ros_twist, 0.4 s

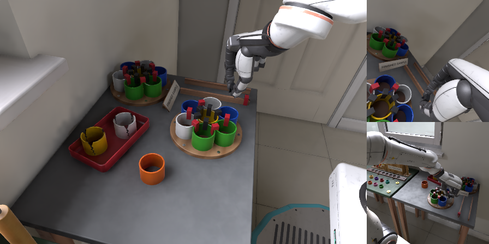R 502 -114 105, 3 -6 -100, 59 -81 6, 0, tips 22 51 176, 24 82 177, 9 64 89, -14 61 79, -31 59 72. Base. Camera 432 476 493, 25 -70 -67, -93 -37 5

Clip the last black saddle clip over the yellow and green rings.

twist: {linear: {x: 0.020, y: 0.148, z: 0.002}, angular: {x: -0.01, y: 0.00, z: 0.70}}
gripper: {position: 0.000}
thumb: {thumb_x: 0.000, thumb_y: 0.000, thumb_z: 0.000}
index: {index_x: 0.000, index_y: 0.000, index_z: 0.000}
middle: {middle_x: 0.000, middle_y: 0.000, middle_z: 0.000}
ring: {ring_x: 0.000, ring_y: 0.000, ring_z: 0.000}
little: {little_x: 0.000, little_y: 0.000, little_z: 0.000}
cmd_vel: {linear: {x: 0.000, y: 0.000}, angular: {z: 0.000}}
